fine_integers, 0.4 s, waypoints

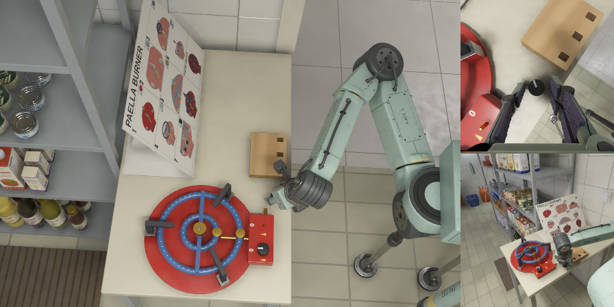R 551 -53 27, 24 -28 -93, -76 -65 0, 45. Camera 628 482 1323, 5 -44 -90, -99 -15 3
55112,-5338,2736,26670,-12359,5079,4507

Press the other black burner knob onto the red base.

55117,-5334,2751,26671,-12360,5080,30
